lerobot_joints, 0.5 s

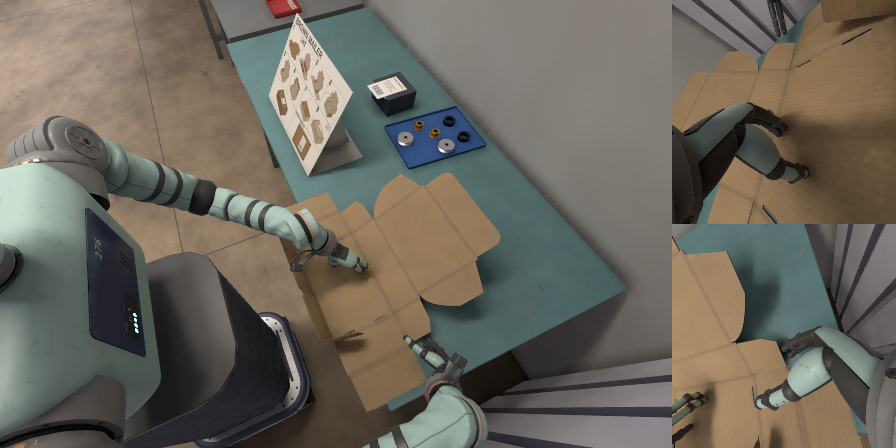R joints 27 25 0 79 88 -97 90, 520 -212 850, -14 89 -43, 65 -25 -72, 70, tips 13 -2 105, 18 81 105, 3 80 105. L joints 26 16 -40 97 36 -77 31, 456 30 795, 8 8 -99, -77 63 -1, 56, tips 13 -5 104, 17 -73 106, 4 -73 105. Torso joints 287. Base. Camera 323 -265 1589, 17 47 -87, 92 -39 -3
{"right_j1.pos": 26.9, "right_j2.pos": 24.7, "right_j3.pos": 0.1, "right_j4.pos": 78.6, "right_j5.pos": 87.8, "right_j6.pos": -97.3, "right_j7.pos": 89.7, "right_grip.pos": 87, "right_thumb_x.pos": 12.7, "right_thumb_y.pos": -2.1, "right_thumb_z.pos": 104.8, "right_index_x.pos": 17.9, "right_index_y.pos": 80.6, "right_index_z.pos": 105.1, "right_middle_x.pos": 3.3, "right_middle_y.pos": 80.5, "right_middle_z.pos": 105.0, "left_j1.pos": 26.4, "left_j2.pos": 16.5, "left_j3.pos": -39.7, "left_j4.pos": 97.2, "left_j5.pos": 36.3, "left_j6.pos": -76.7, "left_j7.pos": 30.7, "left_grip.pos": 69, "left_thumb_x.pos": 12.6, "left_thumb_y.pos": -4.9, "left_thumb_z.pos": 104.2, "left_index_x.pos": 17.3, "left_index_y.pos": -73.4, "left_index_z.pos": 105.6, "left_middle_x.pos": 3.5, "left_middle_y.pos": -73.4, "left_middle_z.pos": 105.2, "t1.pos": 287.1, "forward.pos": 0.0, "left.pos": 0.0, "turn_left.pos": 0.0}

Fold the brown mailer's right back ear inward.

{"right_j1.pos": 27.3, "right_j2.pos": 24.7, "right_j3.pos": 0.0, "right_j4.pos": 78.0, "right_j5.pos": 87.7, "right_j6.pos": -97.2, "right_j7.pos": 89.5, "right_grip.pos": 87, "right_thumb_x.pos": 12.8, "right_thumb_y.pos": -1.8, "right_thumb_z.pos": 104.5, "right_index_x.pos": 18.0, "right_index_y.pos": 80.3, "right_index_z.pos": 105.2, "right_middle_x.pos": 3.3, "right_middle_y.pos": 80.5, "right_middle_z.pos": 105.1, "left_j1.pos": 26.1, "left_j2.pos": 16.4, "left_j3.pos": -40.2, "left_j4.pos": 95.8, "left_j5.pos": 35.3, "left_j6.pos": -74.7, "left_j7.pos": 30.1, "left_grip.pos": 69, "left_thumb_x.pos": 12.5, "left_thumb_y.pos": -5.1, "left_thumb_z.pos": 104.2, "left_index_x.pos": 17.4, "left_index_y.pos": -73.9, "left_index_z.pos": 105.7, "left_middle_x.pos": 3.7, "left_middle_y.pos": -73.2, "left_middle_z.pos": 105.2, "t1.pos": 286.9, "forward.pos": 0.1, "left.pos": 0.0, "turn_left.pos": 0.0}
